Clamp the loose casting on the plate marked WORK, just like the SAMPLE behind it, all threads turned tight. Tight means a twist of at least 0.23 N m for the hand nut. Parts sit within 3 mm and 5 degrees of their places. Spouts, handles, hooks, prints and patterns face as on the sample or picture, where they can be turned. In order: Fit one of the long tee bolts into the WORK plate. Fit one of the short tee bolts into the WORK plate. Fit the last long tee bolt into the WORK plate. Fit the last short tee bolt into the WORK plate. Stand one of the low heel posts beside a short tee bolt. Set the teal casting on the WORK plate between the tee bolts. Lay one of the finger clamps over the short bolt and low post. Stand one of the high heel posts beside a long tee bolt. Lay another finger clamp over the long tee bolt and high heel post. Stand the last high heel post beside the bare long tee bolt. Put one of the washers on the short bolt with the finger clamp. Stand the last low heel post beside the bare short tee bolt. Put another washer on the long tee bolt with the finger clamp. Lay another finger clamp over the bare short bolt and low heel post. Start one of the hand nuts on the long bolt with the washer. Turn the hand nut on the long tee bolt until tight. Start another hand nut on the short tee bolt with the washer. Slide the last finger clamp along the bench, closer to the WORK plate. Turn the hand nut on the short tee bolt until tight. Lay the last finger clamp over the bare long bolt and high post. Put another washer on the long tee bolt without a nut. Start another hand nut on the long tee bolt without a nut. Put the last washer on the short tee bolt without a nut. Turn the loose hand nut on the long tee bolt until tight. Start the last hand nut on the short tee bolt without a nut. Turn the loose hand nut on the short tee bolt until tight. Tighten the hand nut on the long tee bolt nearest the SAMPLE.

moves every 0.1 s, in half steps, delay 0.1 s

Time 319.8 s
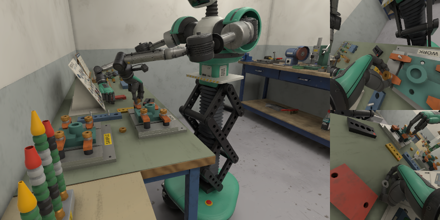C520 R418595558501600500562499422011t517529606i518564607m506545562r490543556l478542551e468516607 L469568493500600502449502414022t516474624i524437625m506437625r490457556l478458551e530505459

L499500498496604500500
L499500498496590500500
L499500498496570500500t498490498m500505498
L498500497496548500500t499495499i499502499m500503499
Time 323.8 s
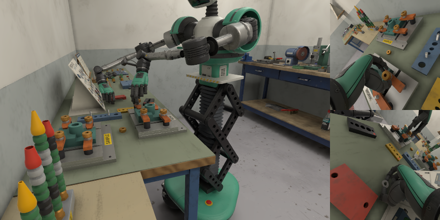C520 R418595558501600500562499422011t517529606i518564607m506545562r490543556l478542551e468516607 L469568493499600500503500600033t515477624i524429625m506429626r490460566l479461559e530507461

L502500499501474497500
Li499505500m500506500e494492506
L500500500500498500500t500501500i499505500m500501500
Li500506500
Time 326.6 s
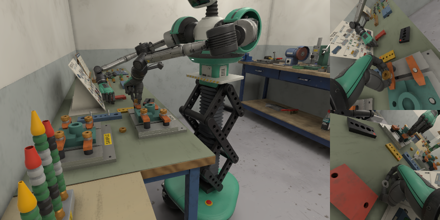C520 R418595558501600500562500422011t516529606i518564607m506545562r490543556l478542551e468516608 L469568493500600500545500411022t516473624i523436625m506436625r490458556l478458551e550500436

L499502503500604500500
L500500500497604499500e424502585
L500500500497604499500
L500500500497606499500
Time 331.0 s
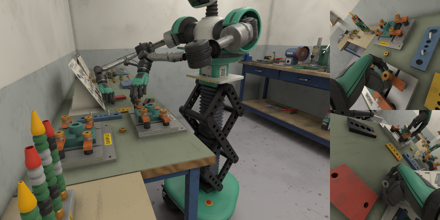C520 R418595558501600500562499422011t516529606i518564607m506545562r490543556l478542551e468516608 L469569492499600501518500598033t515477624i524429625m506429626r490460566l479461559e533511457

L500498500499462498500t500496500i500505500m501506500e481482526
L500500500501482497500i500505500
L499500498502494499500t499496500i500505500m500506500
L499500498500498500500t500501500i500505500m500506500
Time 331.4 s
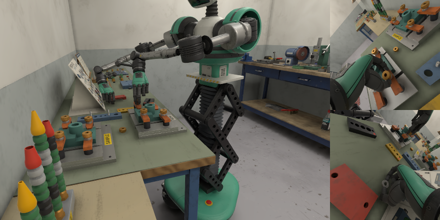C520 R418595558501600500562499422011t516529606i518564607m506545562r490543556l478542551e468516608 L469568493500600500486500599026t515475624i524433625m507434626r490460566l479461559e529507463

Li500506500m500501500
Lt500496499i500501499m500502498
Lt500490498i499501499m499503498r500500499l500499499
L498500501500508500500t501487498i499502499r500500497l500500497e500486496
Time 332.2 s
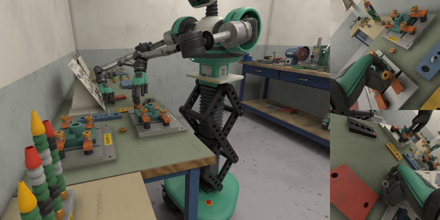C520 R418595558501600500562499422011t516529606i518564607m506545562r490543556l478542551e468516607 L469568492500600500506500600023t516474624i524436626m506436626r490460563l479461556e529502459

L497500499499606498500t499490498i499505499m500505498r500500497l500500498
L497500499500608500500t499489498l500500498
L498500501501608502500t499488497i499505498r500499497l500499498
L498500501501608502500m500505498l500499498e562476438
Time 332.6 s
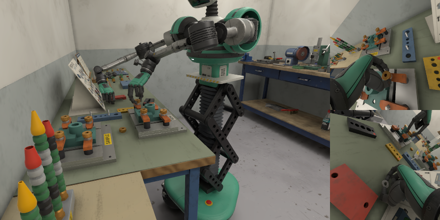C520 R418595558501600500562499422011t516529606i518564607m506545562r490543556l478542551e468516607 L468569492501600500580499560022t516474624i524436626m506437626r490460559l479460553e542494442

L498500501500608500500r500499498
L497500502500602500500r500499498l500499499
L498500501502588499500e526474481
L498500501502572499500
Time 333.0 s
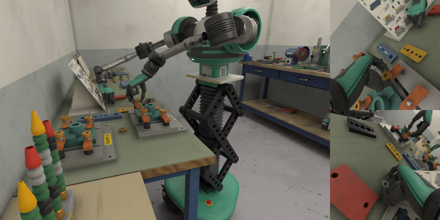C520 R418595558501600500562499422011t516529606i518564607m506545562r490543556l478542551e468516608 L469569493501600499599499486022t516473624i524436625m506436626r490459557l478459551e551489434

L498500501503566501500t499489497r499498499
L497500499503562501500
L497500499500560500500
L497500502500560500500e502556499
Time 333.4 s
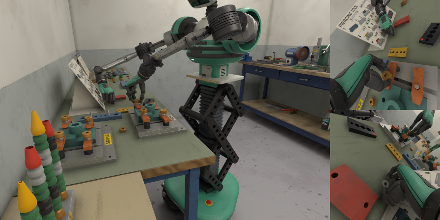C520 R418595558501600500562499422011t516529606i518564607m506545562r490543556l478542551e468516608 L469569493501600500581499442022t516474624i524436625m506436626r490457556l478459551e551488434

L499500503500568500500e502586503
L501500502500582500500
L503502501500594500500
L501502502502604499500
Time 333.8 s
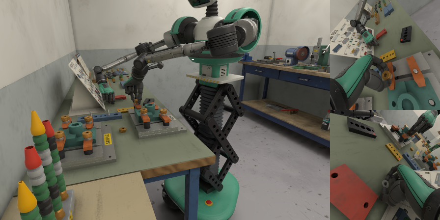C520 R418595558501600500562500422011t516529606i518564607m506545562r490543556l478542551e468516608 L469568493501600499539499408022t515474624i524436625m506436625r490457556l478459551e548503438

L501500502502608499500
L501500502500608500500
L503502501497604499500t498488497i499505499
L503500501497586499500e442484583
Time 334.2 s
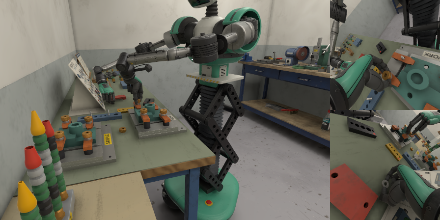C520 R418595558501600500562499422011t516529606i518564607m506545562r490543556l478542551e468516608 L469568493500600501471501404022t516474624i524436625m506436625r490457556l478459551e537506450

L502500499497562499500t499492498i500503499m500504498
L500500500497536499500t500497500i500501500m500501500
L500500500497518499500t501500500i500499500m500499500
Lt500501500i500498500m500498500
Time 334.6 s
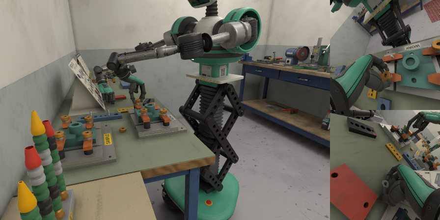C520 R418595558501600500562499422011t516529606i518564607m506545562r490543556l478542551e468516607 L469568493501600501429501429024t516476625i524437625m506437625r490457556l478459551e527504464

Li500497500m500497500
Lt500501500i500497500m500497500
Lt500502500i500497500m500497500
hold
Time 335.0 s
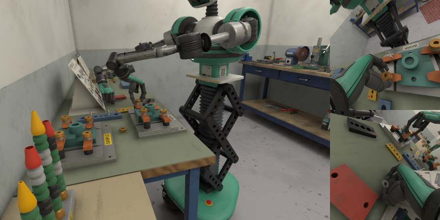C520 R418595558501600500562499422011t516529606i518564607m506545562r490543556l478542551e468516607 L469568493501600500428501431028t516477624i524434625m506434625r490457556l478459551e527504464

L499500498500492500500
L499500498500472500500t500499500i500498500m500497500r500502504l500501502
L499500498498446501500r500501503l501502505e531498442
L499500498498418501500i500498500r500502507
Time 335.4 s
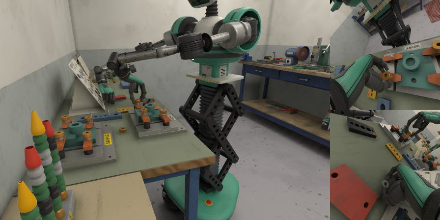C520 R418595558501600500562499422011t516529606i518564607m506545562r490543556l478542551e468516607 L469568493501600500439500421032t516478624i524431625m506431625r490458558l478459552e531504458

L498498497501398502500r500500504e569500403
L499500498501392502500t499500500r500500504l500500502
L500498500501392502500r500500502l500500502e578488421
L498498501501396502500r500500502e567472438
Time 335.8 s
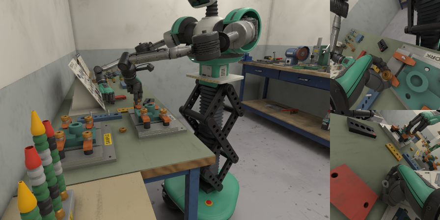C520 R418595558501600500562499422011t516529606i518564607m506545562r490543556l478542551e468516608 L469569493501600499508499400033t515477624i524430625m506429625r490459563l478461557e546503440

L498498501502404503500r500500502l500500502e547446455
L498500501502422503500e523426476
L498498501501440502500r500501501l501500501e501412497
L500500500502446499500r500501501
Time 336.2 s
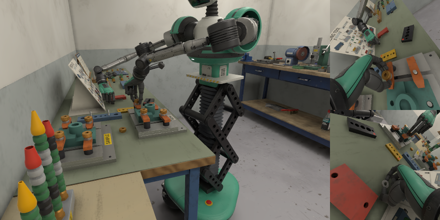C520 R418595558501600500562499422011t516529606i518564607m506545562r490543556l478542551e468516607 L469569493500600499567499426033t515477624i524430625m506429625r490459565l478461559e551489434

L500500500500448500500
L501502502500448500500e487452513
L500498500502448499500
L499500498502448499500
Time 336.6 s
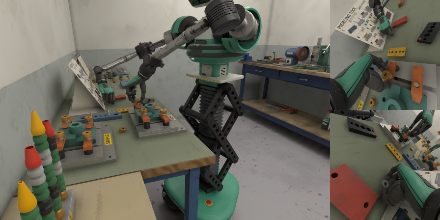C520 R418595558501600500562499422011t516529606i518564607m506545562r490543556l478542551e468516607 L470569493501600499590499456033t515477624i524430625m506429625r490460566l479461559e549479436

L497498499501446502500
L497500499499428503500e487526506
L497500499500406500500
L497498502500396500500e453526538
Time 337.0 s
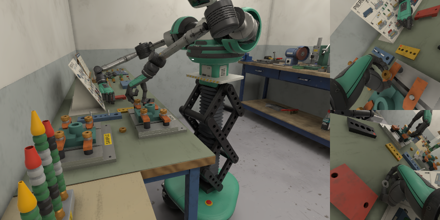C520 R418595558501600500562500422011t516529606i518564607m506545562r490543556l478542551e468516607 L469569492500600500600500504033t515477624i524430625m506429625r490460566l479461559e546485438

L498500501500392500500
L498500501500390500500e439526563
L500502500499390498500
L500500500499392498500e447534572
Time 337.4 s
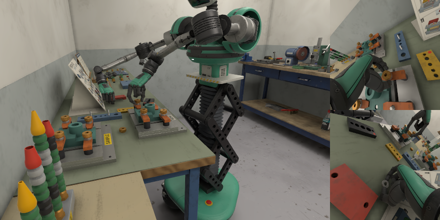C520 R418595558501600500562499422011t516529606i518564607m506545562r490543556l478542551e468516607 L469568492500600501566500575033t515477624i524430625m506429625r490460566l479461559e535491450

L501502502499394498500
L501500502499410498500
L501502502501432497500t500498500m500502500e479522545
L500502500502458499500t500494500i500504500m500505500
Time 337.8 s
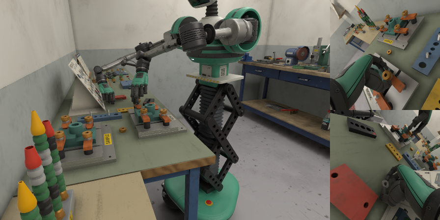C520 R418595558501600500562499422011t516529606i518564607m506545562r490543556l478542551e468516607 L469568492500600500501500600033t515477624i524430625m506429625r490460566l479461559e527498462

L500500500500478500500m500505500
Lt500495500i500504500m500505500
Lt500501500i500504501m500505500
Lm500501500
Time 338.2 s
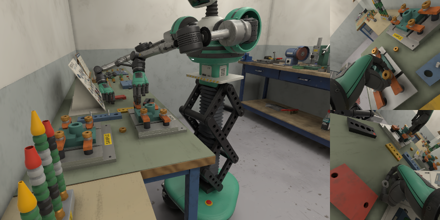C520 R418595558501600500562499422011t516529606i518564607m506545562r490543556l478542551e468516607 L469568492500600500486500599025t515474625i524433625m506434626r490460566l479461559e527499464

Lt500494499i500501500m500502499
Lt502478494i499506497m500508496r500500498l500500499
L500500500500502500500t503466488i498512495m500514494r500500497l500500497
L500500500500522500500t504463484i497517494m499518492
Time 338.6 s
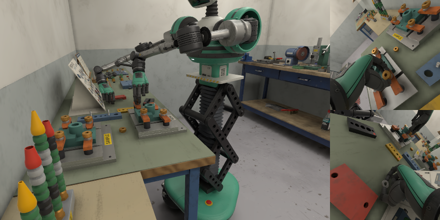C520 R418595558501600500562499422011t516529606i518564607m506545562r490543556l478542551e468516607 L469568492500600500486500599022t515472624i524435625m506436625r490460565l479461559e527499464

L501498497499546498500r500500497l501499497
L501498497499572498500i497518494r500500497
L499498498500592500500l501499498e531462442
L499498498500602500500t502465484r500500497l500500498
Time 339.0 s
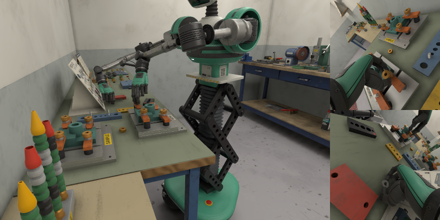C520 R418595558501600500562499422011t516529606i518564607m506545562r490543556l478542551e468516607 L469569492501600500518500598020t517471624i523434625m505436625r490460562l479460555e529496458

L499498498500606500500e549462432
L497500499500606500500t501465484r500499497l500500498
L497500499500604500500e558472439
L497500499502604499500
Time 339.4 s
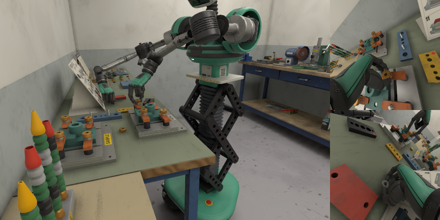C520 R418595558501600500562499422011t516529606i518564607m506545562r490543556l478542551e468516608 L469569492501600499587499550020t517471624i523434625m505436625r490459558l479460553e542487442

L498500501502602499500t500465484r500499498l500499499e547472462
L498500501500590500500
L499500503500578500500e513460494
L501500502502570499500r499499499l500499499
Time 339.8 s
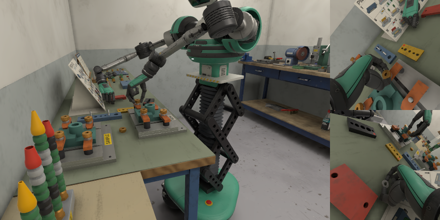C520 R418595558501600500562499422011t516529606i518564607m506545562r490543556l478542551e468516607 L469569492501600499599499488020t517471624i523434625m505437625r490458557l478459552e548482437

L499500503502560499500
L499500503501550502500t499466485i499519493e500508500
L499500503500548500500e511548484
L499500503500548500500
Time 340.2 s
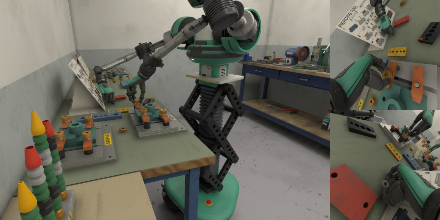C520 R418595558501600500562499422011t516529606i518564607m506545562r490543556l478542551e468516607 L469569492500600499582499443020t517471624i524435625m505437625r489458556l478458551e549481436

L499500503502548499500
L500500504502538499500t497465484r500499500
L500500504500524500500
L500500504500516500500
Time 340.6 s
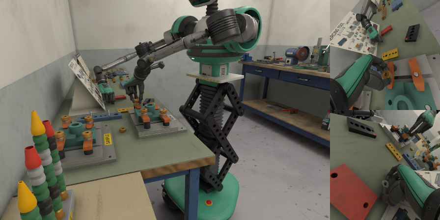C520 R418595558501600500562499422011t516529606i518564607m506545562r490543556l478542551e468515607 L469569492501600500562500422019t518471624i525436625m504437625r490457556l478458551e550491435

L500498504500514500500
L500500504500514500500
L500500504499514498500
L500498504499512498500t496465484
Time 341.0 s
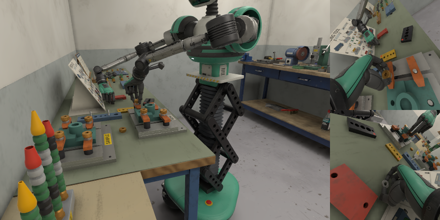C520 R418595558501600500562500422011t516529606i518564607m506545562r490543556l478542551e468515607 L469569492500600500555500416019t518471624i525436625m504437625r490457556l478458551e550493435

L500500504500510500500
L500500504500510500500
L500498504500512500500
L500498504499512498500t495465484
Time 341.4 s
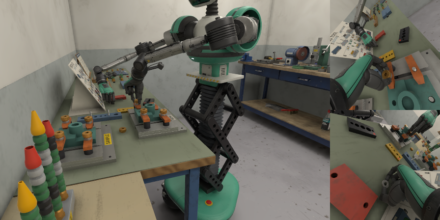C520 R418595558501600500562500422011t516529606i518564607m506545562r490543556l478542551e468515607 L469569492500600500549500413019t517471624i525436625m504437625r490457556l478458551e550495436

L500500504499510498500
L500500504500516500500
L500498504500522500500
L500498504499526498500t494465484
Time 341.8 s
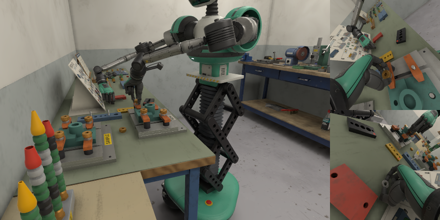C520 R418595558501600500562499422011t516529606i518564607m506545562r490543556l478542551e468515607 L469569492501600501542500409019t517471624i525436625m504437625r490457556l478458551e549496436

L500500504499528498500
L500500504500528500500
L502498503498528501500
L502500503497522499500
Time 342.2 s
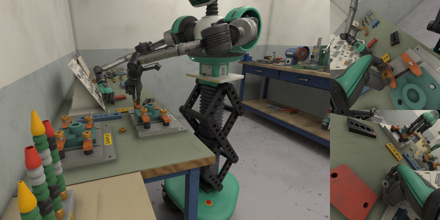C520 R418595558501600500562499422011t516529606i518564607m506545562r490543556l478542551e468515607 L469569492501600501525501403019t517471624i525436625m504437625r490457556l478458551e546499439

R498500501 L498500501500496500500
Lt493466484
L500500500500496500500
L498500501
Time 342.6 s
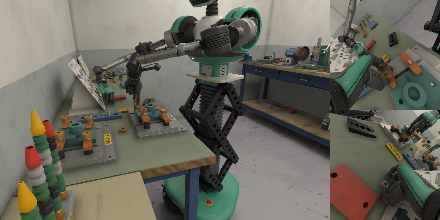C520 R418594558501600500562500422011t516529606i518564607m506545562r490543556l478542551e468515607 L469569492500600501523501403019t516470624i525436625m504436625r490457556l478458551e546500439

hold
R500498500 Lt497474490i497513496m501514494
R500486500 Lt498491498i499504499m501505499
R498468501 L498496501t500501500i500499500m500499500
